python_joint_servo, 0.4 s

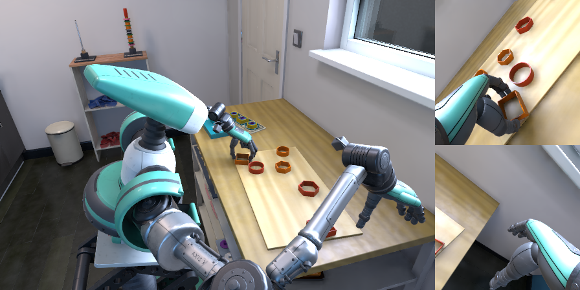R joints 123 71 -82 98 -99 79 -152, 591 -349 194, 0 0 -100, 100 -1 0, 96, tips 15 -12 123, 21 106 124, 4 106 125, -13 107 122, -28 104 102. L joints 110 92 -92 136 78 -56 23, 453 248 33, -1 -1 -100, -91 42 0, 53, tips 15 -11 125, 24 -79 125, 7 -79 125, -10 -40 66, -22 -39 59. Torso joints 129. Base. Camera 115 -746 696, 20 84 -50, 97 -25 -5
right.servo_j([2.143, 1.233, -1.433, 1.709, -1.720, 1.387, -2.652])
right.gripper.move(0.096)
right.move_thumb(0.015, -0.012, 0.123)
right.move_index(0.021, 0.106, 0.124)
right.move_middle(0.004, 0.106, 0.125)
right.move_ring(-0.013, 0.107, 0.122)
right.move_little(-0.028, 0.104, 0.102)
left.servo_j([1.918, 1.609, -1.606, 2.375, 1.363, -0.981, 0.399])
left.gripper.move(0.053)
left.move_thumb(0.015, -0.011, 0.125)
left.move_index(0.024, -0.079, 0.125)
left.move_middle(0.007, -0.079, 0.125)
left.move_ring(-0.010, -0.040, 0.066)
left.move_little(-0.022, -0.039, 0.059)
torso.move(0.129)
base.move(0.000, 0.000, 0.000)

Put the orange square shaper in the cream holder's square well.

left.servo_j([1.931, 1.608, -1.587, 2.373, 1.389, -1.003, 0.392])
left.gripper.move(0.050)
left.move_thumb(0.015, -0.014, 0.125)
left.move_middle(0.006, -0.079, 0.125)
left.move_ring(-0.010, -0.041, 0.063)
left.move_little(-0.021, -0.039, 0.057)
